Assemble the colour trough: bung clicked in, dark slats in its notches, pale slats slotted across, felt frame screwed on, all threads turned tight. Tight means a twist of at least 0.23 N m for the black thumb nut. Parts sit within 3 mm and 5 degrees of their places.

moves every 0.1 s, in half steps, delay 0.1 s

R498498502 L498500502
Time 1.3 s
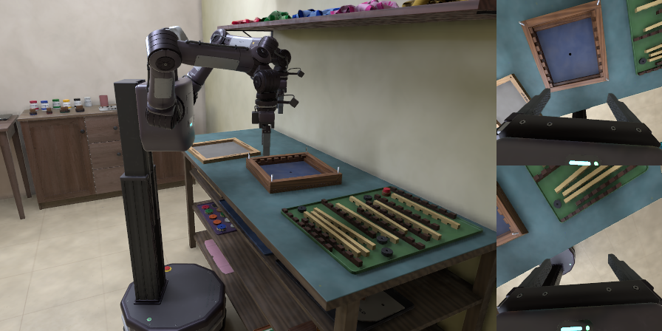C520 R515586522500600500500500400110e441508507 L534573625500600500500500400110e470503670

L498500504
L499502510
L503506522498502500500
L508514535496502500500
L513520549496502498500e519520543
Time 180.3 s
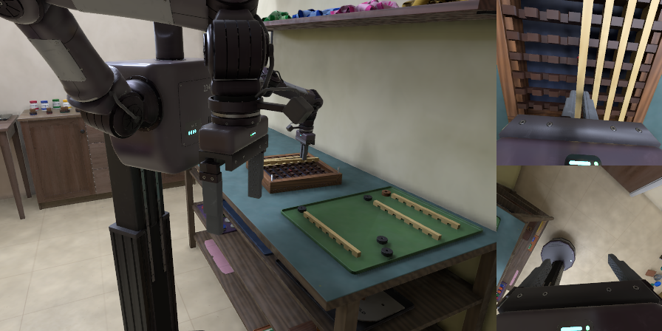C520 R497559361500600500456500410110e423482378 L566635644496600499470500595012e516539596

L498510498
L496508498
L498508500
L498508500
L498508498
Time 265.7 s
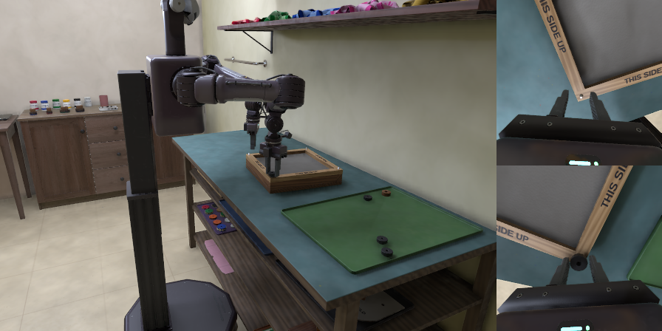C520 R526633589500600500577500436038e531539520 L507627665500600500487500401040e450531704

R496500498502390500500
R496498498500390500500
R498498498500392500500
R500498498500392500500e499474516
R500498498500390500500
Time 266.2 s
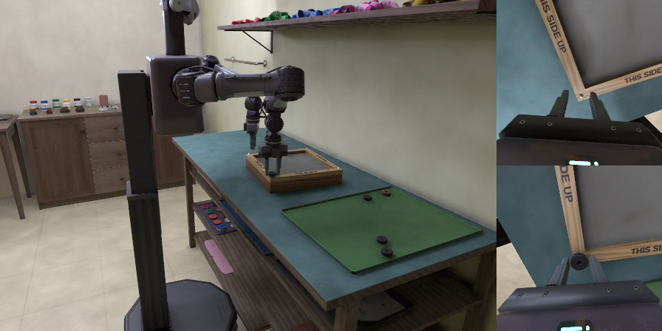C520 R526633589499600500594501534038e531533522 L507627665500600500487500401040e450531704

R498498498502390498500
R496500498502392500500e497472516
R498500498500392500500
R500498498500390498500
R498498498502390500500
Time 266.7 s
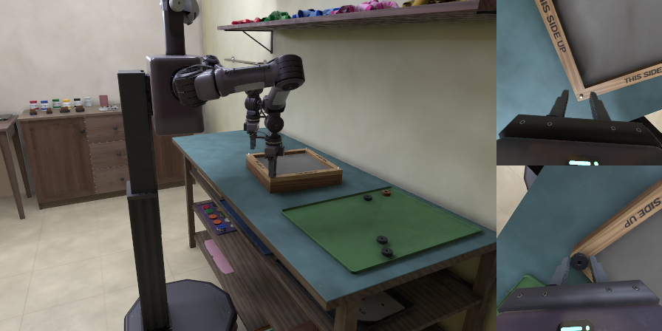C520 R526633589500600500518500598038e530524526 L507627665500600500487500401040e450531704

R498498498500392500500e495474518
R498498498500392500500
R498498498500390500500
R498500498502392500500e497490508
R498500498502392500500e500496504
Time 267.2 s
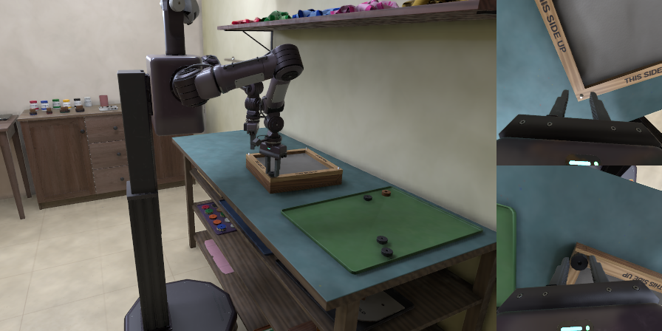C520 R526633589500600500423500564038e529517530 L507627665500600500487500401040e450531704

R498500496500390500500e502504500
R500498498500390500500
R500498498500392500500e500500502
R498498498502392498500e502510494
R496500498502390500500e500502500
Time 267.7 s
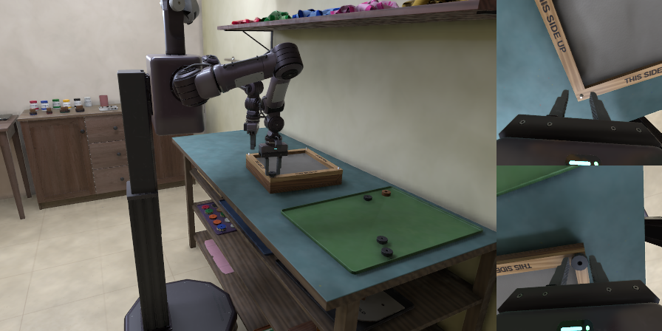C520 R526633589500600500406500467038e529516531 L507627665500600500487500401040e450531704

R498500498500390500490e497494510
R500498498500390500500
R498498498500398500500
R498498498500438500500
R496500498500480500500
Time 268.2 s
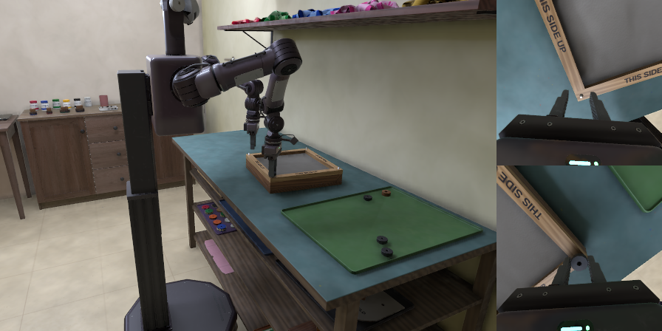C520 R526633589500600500470500405033e528514533 L507627665500600500487500401040e450531704

hold
R496500498500500500494
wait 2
R496500498500546500500
R496500498500592500500
R496500498500608500500
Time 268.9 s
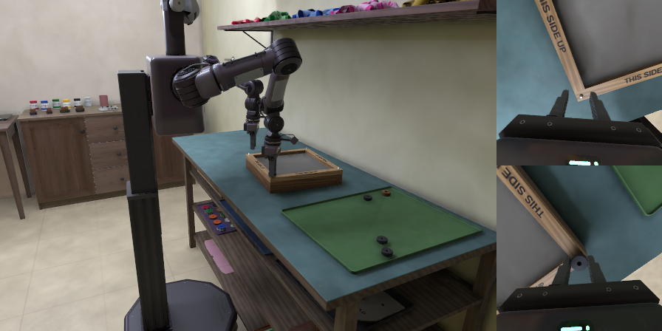C520 R526633589500600500466500406032e528514532 L507627665500600500487500401040e450531704

R498500500500612500500
R498500500502612500500
R498500500502612500500
R498500500502610502500
R498500500500610500500
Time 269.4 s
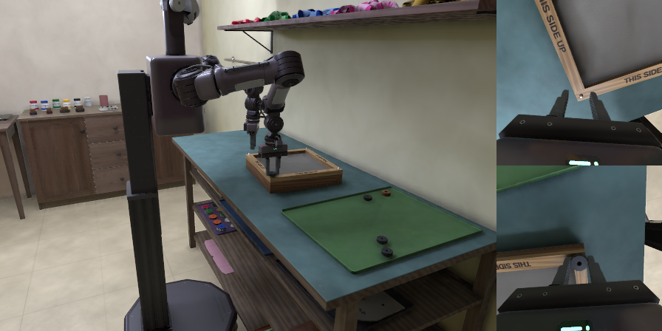C520 R526633589500600500402500482032e530523527 L507627665500600500487500401040e450531704

R498500500500610500500e505524488
R500500500500610500500
R500500500500610500500
R500500500502610500500
R500500498502610500500e499522492
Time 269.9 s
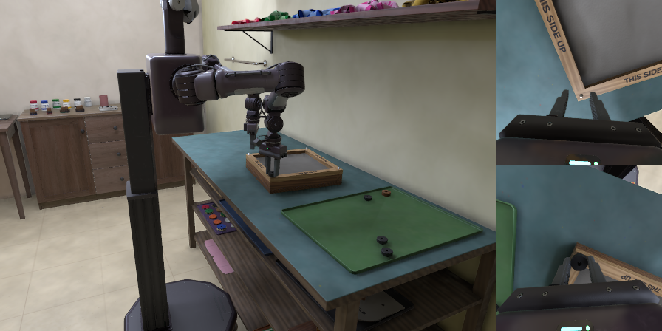C520 R526633589500600500435500576032e531530523 L507627665500600500487500401040e450531704

R500500498500608500500 Le504502498
R500500498500608500500
R500500498500610500500
R500500498500610500500
R500500498500610500500e500506500 Le504498498
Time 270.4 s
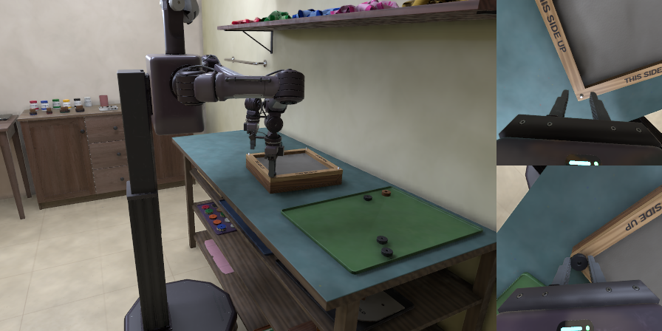C520 R526633589500600500533500594032e531536521 L506627665500600500487500401040e450531704

R500500496500610500500
R500500496500608500500e502496504
R500500496500608500500e502494506
R500500496500610500500e502502504
R500500496500610500500e502498504
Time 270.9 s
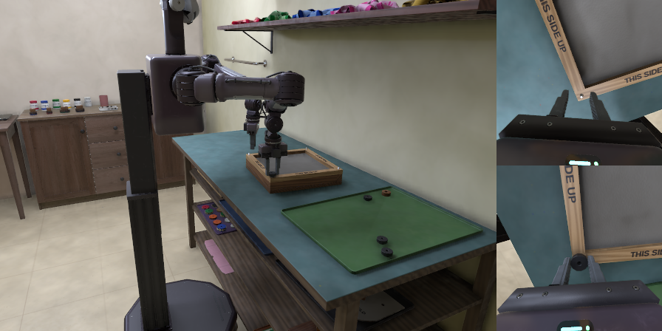C520 R526633589500600500598500519032e531537521 L506627665500600500487500401040e450531704

R498500496500608502510
R498500496500608502506
R498500496500594500500e500514502
R498500496500516500500
R496498498500434502500
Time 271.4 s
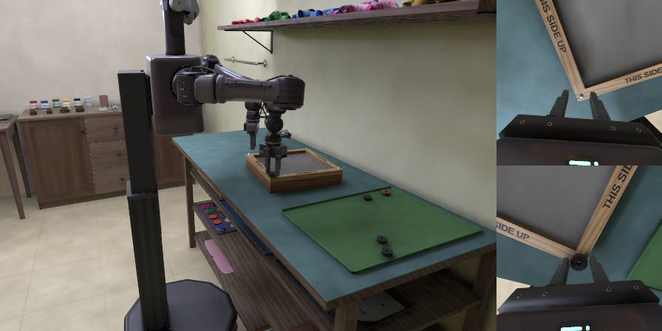C520 R526634589500600500569500427039e531539520 L507627665500600500487500401040e450531704

R498496500500398500500
R498498500500390500500e503476508
R498500498500390500500
R498500498500390500500
R498498498500390500500e499474514
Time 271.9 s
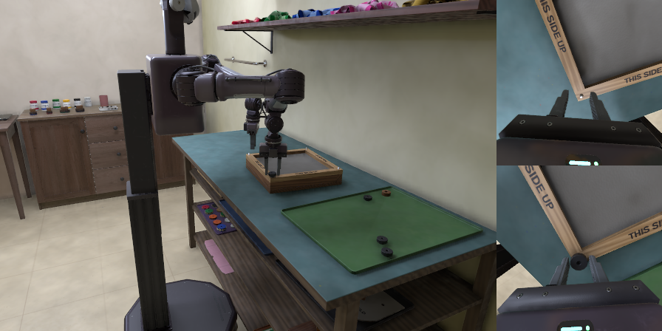C520 R526633589500600500600500504038e531534522 L507627665500600500487500401040e450531704

R498498498502392500500
R498498498502392500500
R498498498500392498500e499476514
R498498498500390498500
R498498498500390500500e497472518
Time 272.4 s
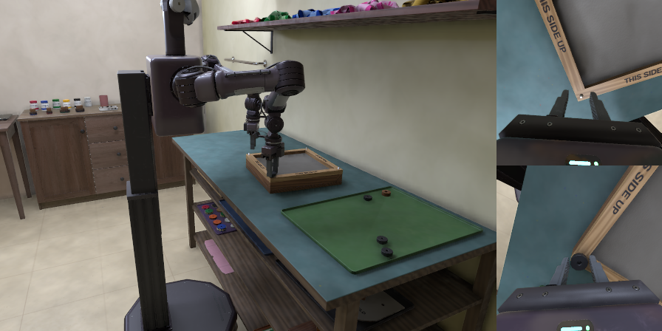C520 R526633589500600500547500589038e531528524 L507627665500600500487500401040e450531704

R498500498500390500500
R498500498500392500500
R498498498502392500500e493472520
R498498498502390500500
R500498498500390500500e497486510
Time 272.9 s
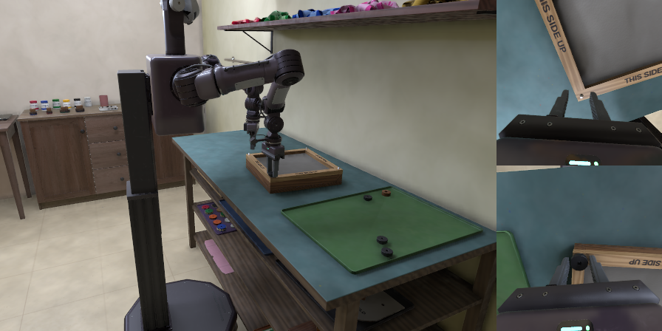C520 R526633589500600500447500585038e529520529 L507627665500600500487500401040e450531704

R498498498500392500500
R498500498500392500500e500498504
R500500496500390500500e500500504
R500500496502392500500e500502500
R498498498502392500500e500500500
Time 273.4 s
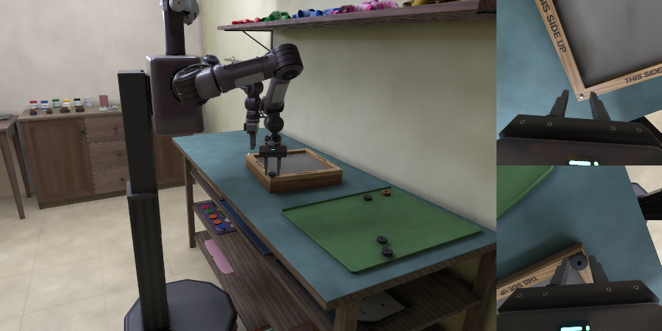C520 R526634589500600500400500506038e529517531 L506627665500600500487500401040e450531704

R496498498500390500500e502508500
R498498498500390498490
R500500498500392500500
R498498498500398500500
R498498498500438500500
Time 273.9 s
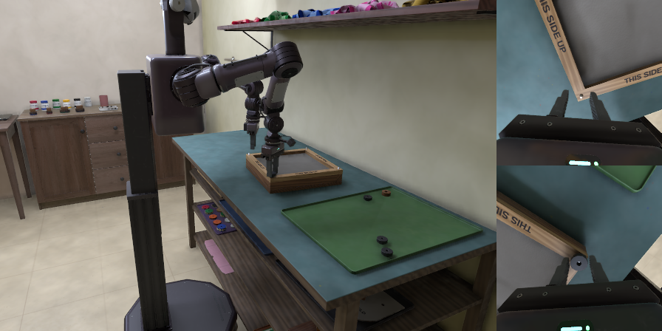C520 R526633589500600500444500417038e528515532 L507627665500600500487500401040e450531704

R498498498500478500500
hold
hold
R498500498500502500494
hold
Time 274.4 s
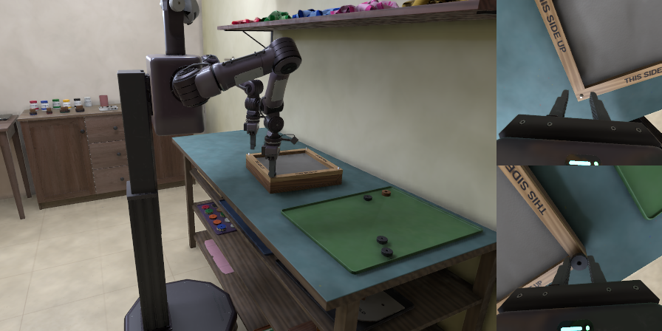C520 R526633589500600500480500402033e527513534 L507627665500600500487500401040e450531704

hold
R498500498500546500500
R498500498500592500500
R498500498500608500500
R498500498500610500500
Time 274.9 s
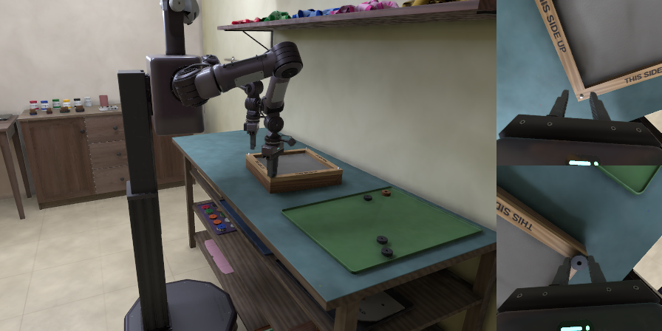C520 R526633589500600500448500415032e528516531 L507627665500600500487500401040e450531704

R498500498500610500500
R498500498500608500500
R498500498502608500500e505526486
R498500498500610500500
R498500498500610500500
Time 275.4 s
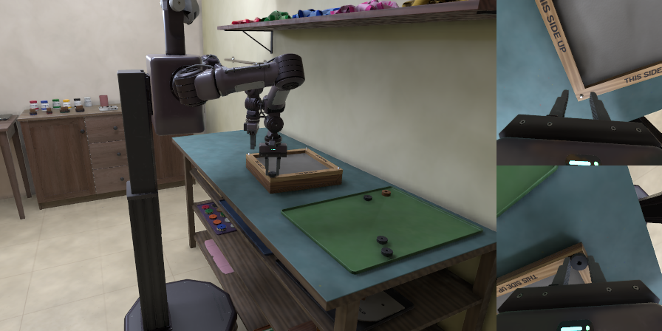C520 R526633589500600500401500513032e530524526 L507627665500600500487500401040e450531704

R498500498500608500500
R498500498500608500500
R498500498500610500500e500522494
R500500498500610500500
R500500498500610500500
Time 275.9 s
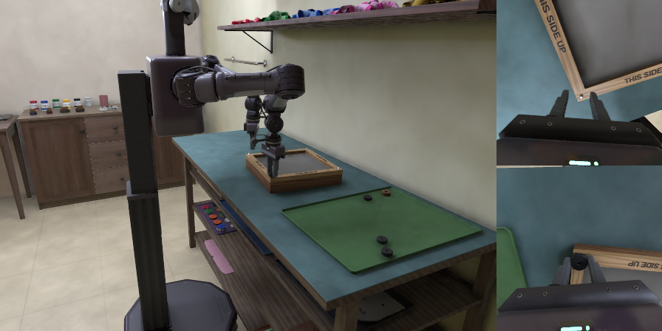C520 R526633589500600500452500588032e531531523 L507627665500600500487500401040e450531704

R500500498500608500500
R500500498500608500500
R500500498500610500500e500516498
R500500498500610500500e502498504
R498500498500610500500
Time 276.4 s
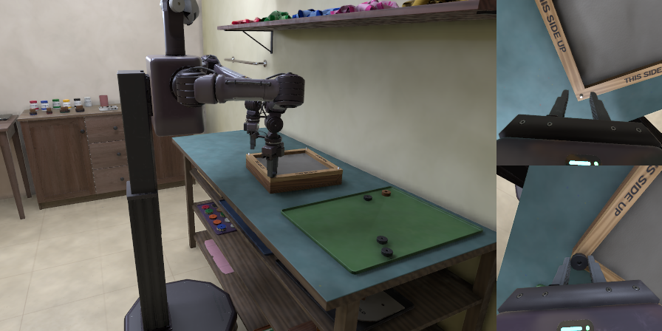C520 R526633589500600500561500580032e531538520 L507627665500600500487500401040e450531704

R498500498500610500500e502498504
R498500498500608500500e502490506
R498500498500608500500
R498500498500608502500e502502504
R498500498500610502510e500498504 Le504500498
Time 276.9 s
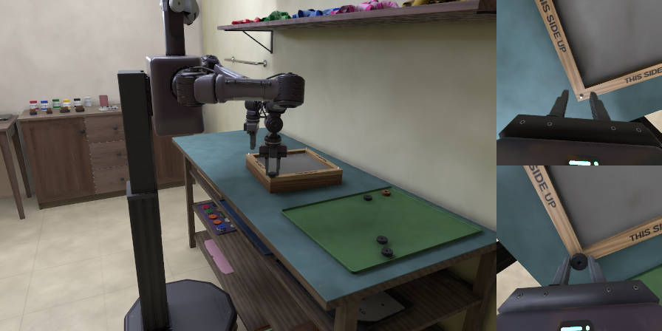C520 R526634589500600500599500488032e531538520 L507627665500600500487500401040e450531704

R498500498500610500505
R498500498500594500500
R498500498500516500500
R498500498500434500500e500482506
R498498498500398500500
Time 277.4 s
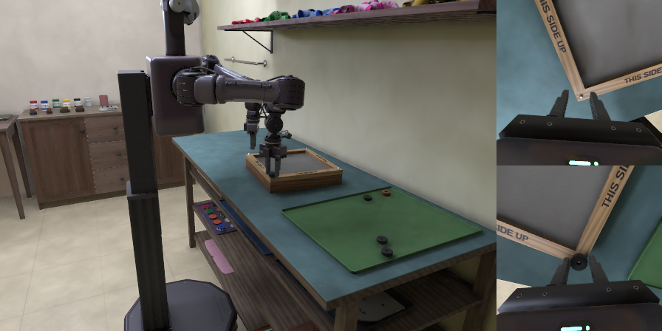C520 R526634589500600500572500431037e531540520 L507627665500600500487500401040e450531704

R498496498500390500500
R498498500500390500500e501476510
R498500498500390500500
R500498498500392500500
R498500498500392500500e499476512
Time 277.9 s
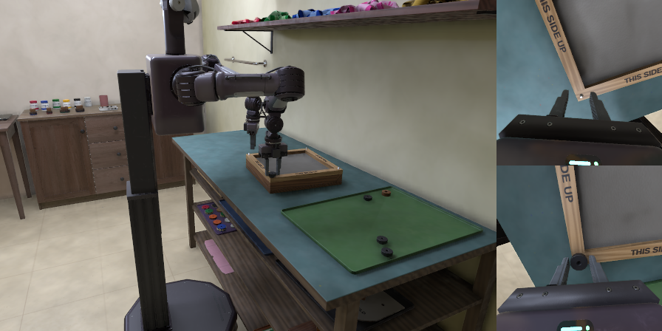C520 R526634589500600500597500525037e531533522 L507627665500600500487500401040e450531704

R498498498502390500500
R498498498502390500500
R498498498500392500500e497470520
R498498498500390498500
R498498498500390500500
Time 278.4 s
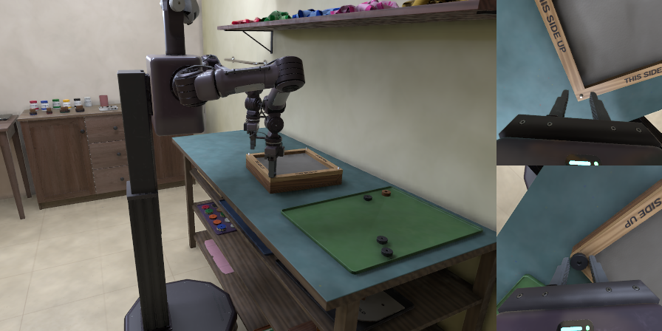C520 R526634589500600500517500599037e531526526 L507627665500600500487500401040e450531704

R498500498500392500500
R498500498502392500500e495474518
R498498498502390500500
R500498498500390500500e497488510
R498500498500392500500
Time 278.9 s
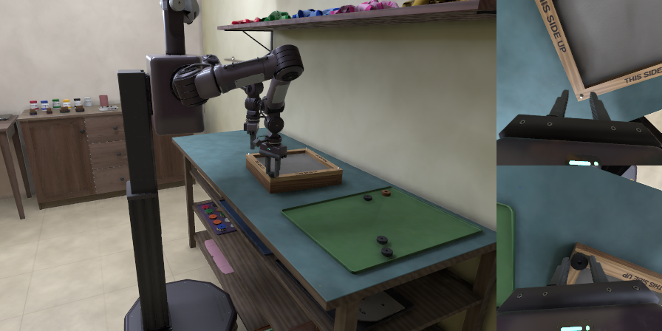C520 R526634589500600500423500564037e529518530 L507627665500600500487500401040e450531704

R498498498502392500500e500502500
R498498498502390498500
R498500496500392498500e500500504
R500498498500392500500e502506500
R498498498500392500500e502508498
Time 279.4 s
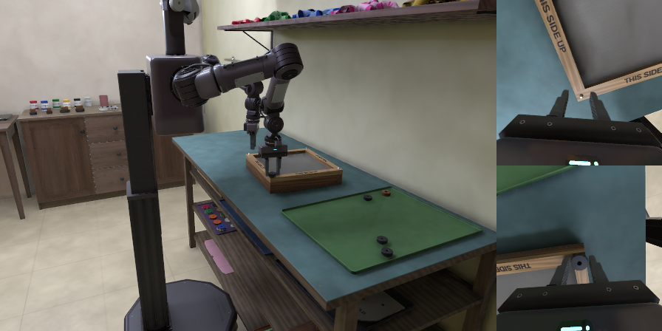C520 R526634589500600500403500475037e529517531 L507627665500600500487500401040e450531704

R498500498500390500491
R498500498500390500500e500500504
R498498498500400500500
R498498498500438500500
R498498498500478500500
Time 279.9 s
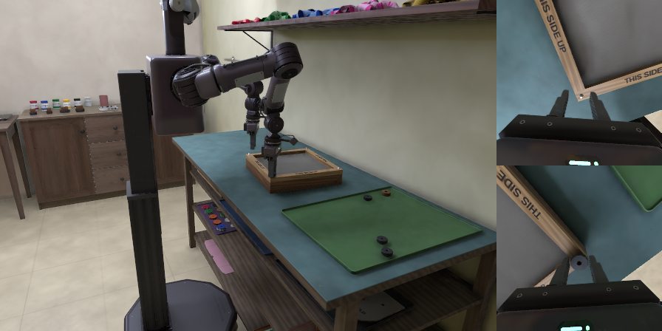C520 R526634589500600500475500403034e529516531 L507627665500600500487500401040e450531704

hold
hold
R498498498500500500494
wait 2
R498498498500546500500
R498498498500592500500
R498498498500608500500
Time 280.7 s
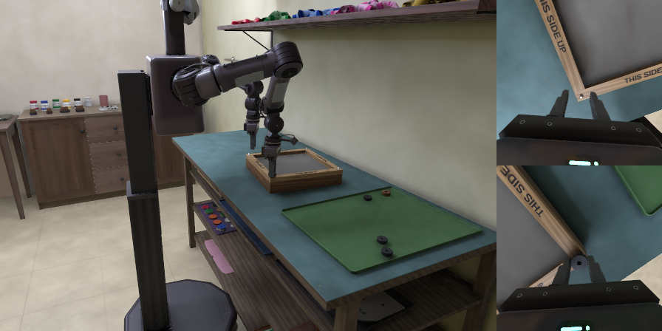C520 R526634589500600500466500406032e529517531 L507627665500600500487500401040e450531704

R498498498500610500500
R498498498500610500500
R498498498500608500500
R498498498500608500500
R498498498500610500500e503524492
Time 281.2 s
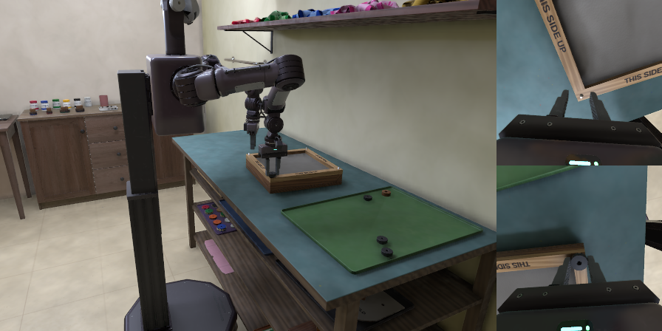C520 R526634589500600500402500482032e531525526 L507627665500600500487500401040e450531704

R498498498500610500500
R498498498500610500500
R498498498500608502500
R498498498502608502500e501520490
R498498498502610500500
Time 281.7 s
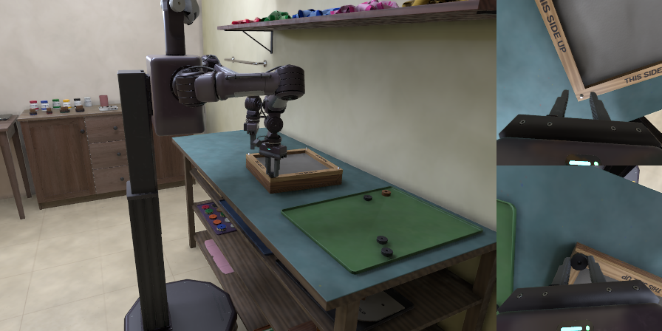C520 R526634589500600500435500576032e531533523 L507627665500600500487500401040e450531704

R498500498500610500500
R498498498500608500500
R498498498500608500500e500510498
R498498498500610500500e502496504
R498498498500612500500
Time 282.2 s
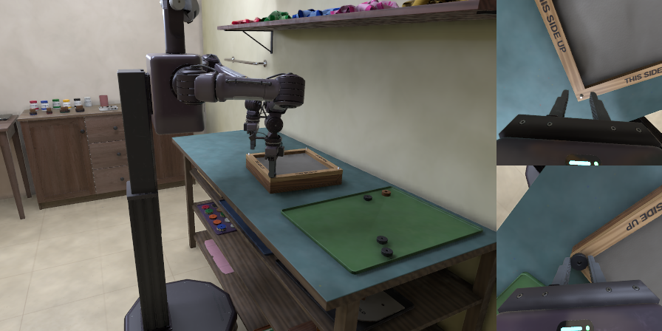C520 R526634589500600500532500595032e531538521 L507627665500600500487500401040e450531704

R498500498500612500500e502500504
R500500498500612500504e502496506
R498500498500610500500e500504500
R498500500500612500500e500500500 Le506496498
R498500498500612502500
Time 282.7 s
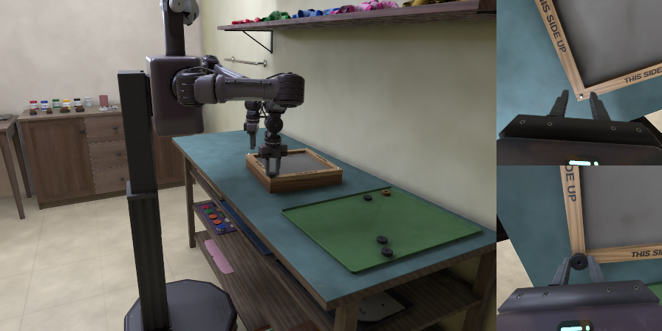C520 R526634589500600500598500520033e531538521 L506627665500600500487500401040e450531704

R500500498500610500510e500498502 Le506500496
R498500496500610500504e500494502 Le504498498
R498496498500596500500
R496498498500518500500
R498500498500434500500
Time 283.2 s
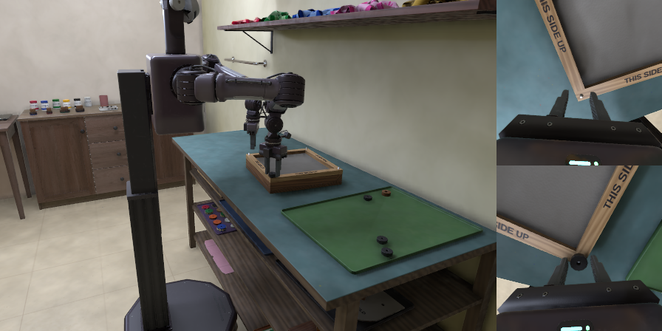C520 R526634589500600500574500433043e531538521 L507627665500600500487500401040e450530704

R498498498500398500500e501476510
R498498498500392500500
R498498498500392500500
R498498498500392500500e499474514
R498500498500390500500
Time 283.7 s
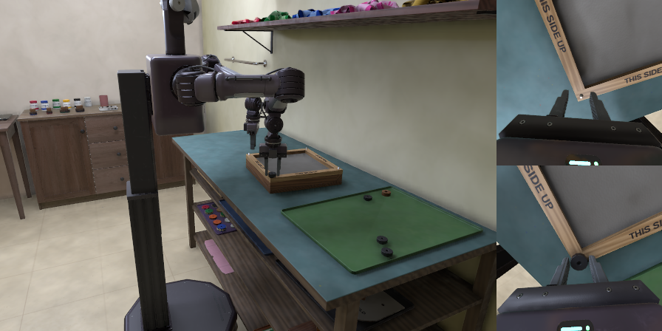C520 R526634589500600500600500504037e531533522 L507627665500600500487500401040e450531704

R498498498500392500500
R498498498502392500500e497474516
R498500498502392500500
R500498498500392500500
R498498498500392500500
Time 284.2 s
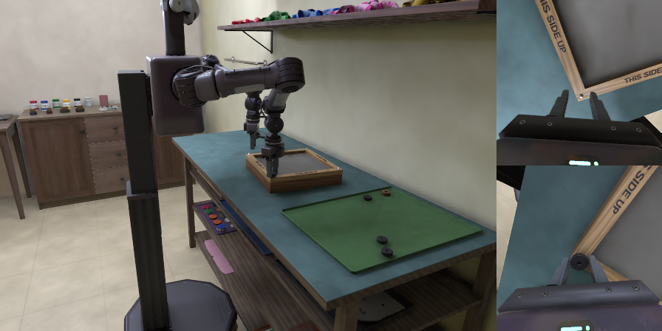C520 R526634589500600500547500588037e531526525 L507627665500600500487500401040e450531704

R498498498500390500500e495470522
R498500498500392500500
R498498498502392500500
R498498498502392500500e498490506
R498498498502392500500
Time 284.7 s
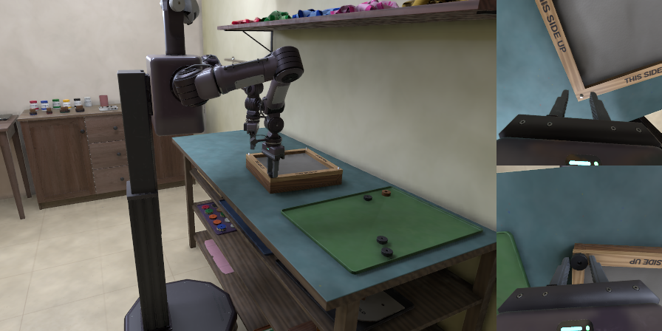C520 R526634589500600500457500590037e529518530 L507627665500600500487500401040e450531704

R500500498500392500500e502504504
R500500498500390498500
R498500498502390500500e500502500
R498498498500392500500e500500500
R498498498500392500500e502506500
